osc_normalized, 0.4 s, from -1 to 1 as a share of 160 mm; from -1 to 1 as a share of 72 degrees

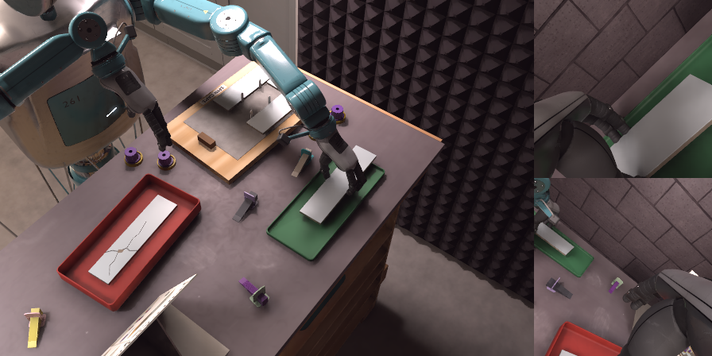R 509 -27 249, 0 0 -100, 100 0 0, 96, tips 15 -12 123, 21 106 124, 4 106 125. L 771 280 28, 1 2 -100, -99 -15 -1, 53, tips 15 -13 125, 24 -81 126, 7 -81 125. Base. Camera 1294 -400 1130, -46 41 -79, 69 72 -3

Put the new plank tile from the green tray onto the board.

[0.000, 0.000, 0.000, 0.000, 0.000, 0.000, -1.00, 0.000, 0.000, 0.000, 0.000, 0.000, 0.000, 0.000, 0.000, 0.000, -0.117, -0.016, 0.268, -0.008, -0.002, 0.000, 0.21, 0.000, 0.000, 0.000, 0.000, 0.000, 0.000, 0.000, 0.000, 0.000, 0.000, 0.000, 0.000]
